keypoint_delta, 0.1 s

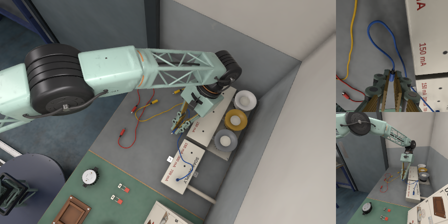R 76 910 246, -37 87 -34, 65 -2 -76, 11. Base. Camera 969, 4 94 33, 100 -4 0

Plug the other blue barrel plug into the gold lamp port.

R492471494525512507511512523 B500500500
